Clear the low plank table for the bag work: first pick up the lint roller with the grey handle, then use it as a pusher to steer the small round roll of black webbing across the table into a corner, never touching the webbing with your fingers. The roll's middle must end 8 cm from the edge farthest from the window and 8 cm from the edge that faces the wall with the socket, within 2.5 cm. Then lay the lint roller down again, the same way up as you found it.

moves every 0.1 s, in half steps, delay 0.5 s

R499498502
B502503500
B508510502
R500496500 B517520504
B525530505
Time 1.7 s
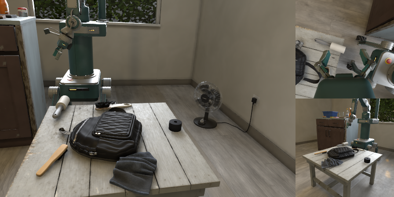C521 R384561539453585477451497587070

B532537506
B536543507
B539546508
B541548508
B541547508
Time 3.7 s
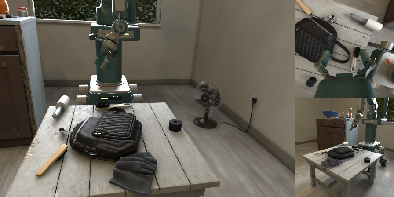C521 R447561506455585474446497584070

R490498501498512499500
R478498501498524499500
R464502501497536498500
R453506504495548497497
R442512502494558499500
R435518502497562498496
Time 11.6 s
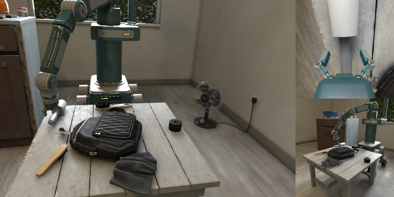C521 R395621492496596529599500512069

R500496500498500499460
R499496502500500500460
R501498503500500500472
hold
hold
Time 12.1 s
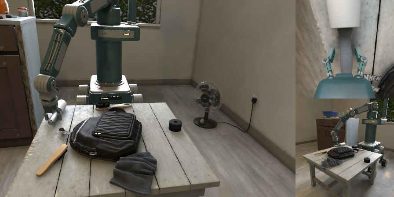C521 R396623490497596528599500512047

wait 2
R503474499
R506448499502498501500
R512420496501496503500
R523404500501494503500
R539390501501492503500
R554386503500490504500
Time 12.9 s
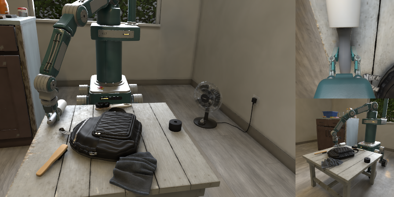C521 R396623490497596527599500512027

R571390507500488504500
R585400508499486506500
R596414508497480508500
R604426511497474508500
R610438512497468508500
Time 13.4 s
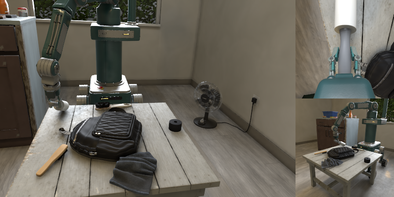C521 R401602489494596527599502517028

R615446515496464510500
R619456520495460511500
R616464525495458511500
R617470528495454511500
R616476533495454511500
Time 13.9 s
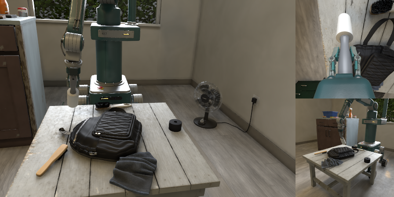C521 R424578491483596522594509533027

R616480537495454511500
R612484539496452510500
R607490541495452508500
R603494543494452510500
R596498546494452510500
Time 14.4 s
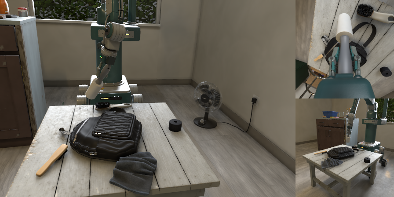C521 R456567497467594508573520565027

R592500546494452510500
R586504544494452510500
R581508544492452509500
R574512544492452509500
R570514543494452510500
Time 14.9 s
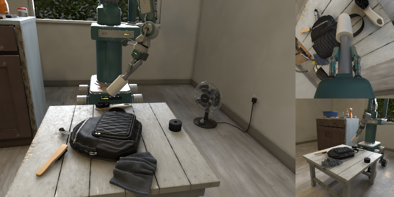C521 R487564508459590486535530589027

R564516540494452510500
R558518536492452509500
R550522536491452511500
R545522533493452512500
R540526530494452510500
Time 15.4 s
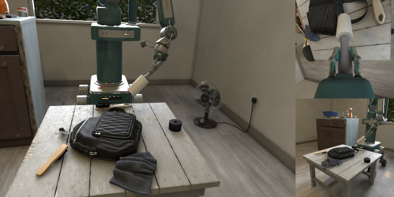C521 R510567520463584461489537592027

R535528527494452510500
R528530522493452512500
R523530517493452512500
R516532512493452512500
R511534509493454512500
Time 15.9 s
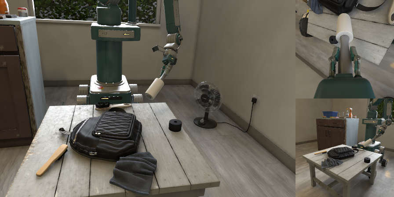C521 R526573530477578442446539574027

R507534504491456511500
R503534499492462509500
R499536494495472504500
R497532489498482499500
R495520492
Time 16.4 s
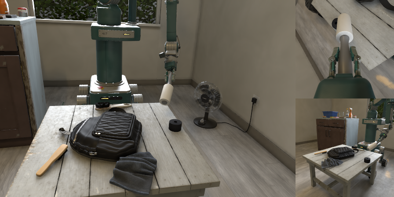C521 R534583535498572431415535539027

R497504498
hold
hold
hold
hold
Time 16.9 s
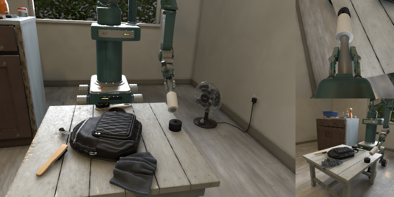C521 R536593535516569430405531509027

hold
R496496500
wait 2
R500496500497500501500
hold
R500504500
R501520498
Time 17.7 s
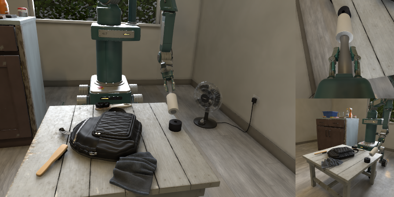C521 R535594534516569430405531509027

R503532492
R503532483498500499500
R502524478
R500510474
R500500474
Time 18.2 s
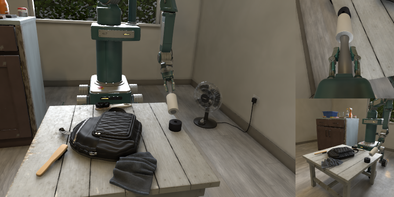C521 R535595534516569429405531508027

R501496472
R500496469
R500496462
R503496454
R502496444497500501500
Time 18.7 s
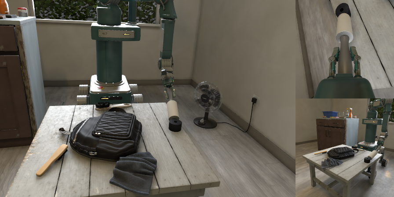C521 R536603529516568429405531508027

R501496442
R502496440
R503494438
R502494440
R503494443
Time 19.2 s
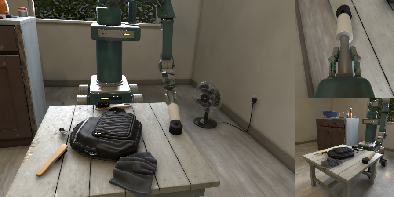C521 R537603519516568429405531508027

R502496444
R502494452
R500494462
R499496478
R498496492
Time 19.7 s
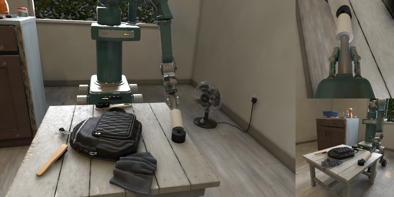C521 R538603502516568428405531508027

hold
hold
R497494486501498498500
R494494468499496497500
R494494454499498497500
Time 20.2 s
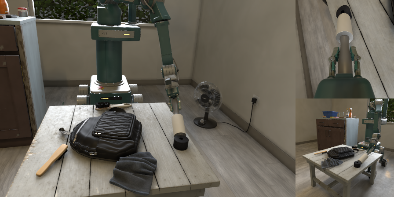C521 R539603490516568428405531508027

R497494448500498496500
R500494443500500493500
R502496440500504493500
R505494439501504491500
R504494441499504490500
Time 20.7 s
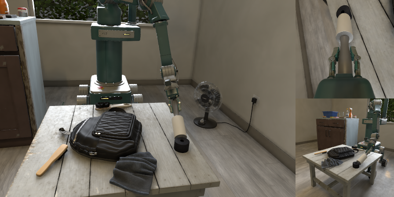C521 R538602486518568429405532506027

R504494444497506489500
R502496447500506488500
R502496459501504491500
R502496471500502493500
R501496487
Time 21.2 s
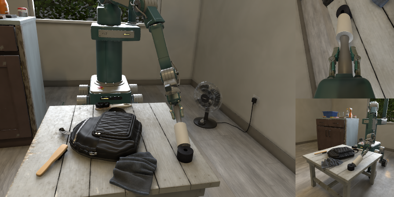C521 R539602469521568429408537509027

R499494497
hold
hold
R499496502
hold
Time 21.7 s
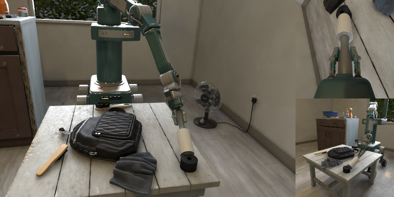C521 R540602458523566429411545513027

R500486507500502500500
R502464515502504501500
R501442529503512502500
R492424547505520503500
R480416563509530501500
R470418571512542496500
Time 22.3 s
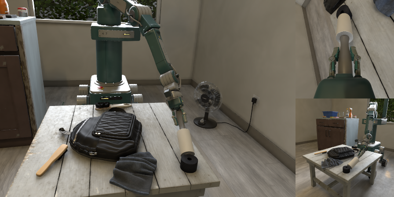C521 R540602458524566429411545512027

R462430568511548493500
R460440560510548492500
R457448551511550490500
R454454544511550490500
R450458539511550490500
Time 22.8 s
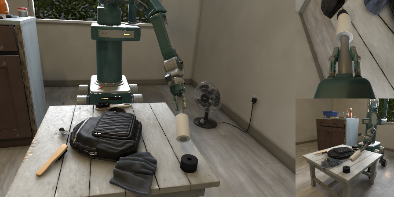C521 R539587467513570429414543527027

R444462536510550492500
R439466533510550492500
R433470529510550492500
R428474525510550492500
R424478523511550493500
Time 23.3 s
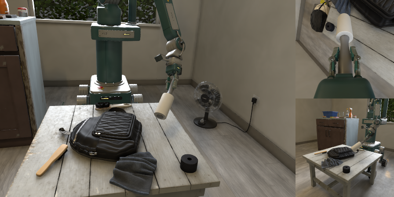C521 R529572482489577437439544566027

R419482520511550493500
R414486517511548493500
R408488516511550493500
R405492516510550495500
R402496514510548495500
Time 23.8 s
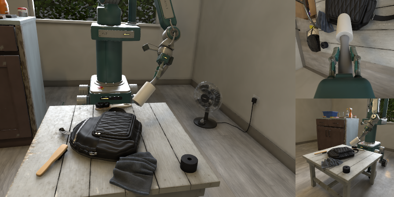C521 R512564491470584455479540589027

R397500514513548494500
R393504513513550494500
R388506513510550495500
R384510515510548495500
R382514516511548493500
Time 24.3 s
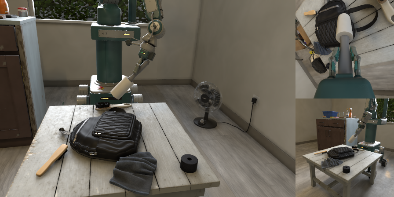C521 R489562495461590481524531592027

R381520517511548493500
R380522519510548495500
R382526523510544495500
R382530527509542494500
R382536530508538495500
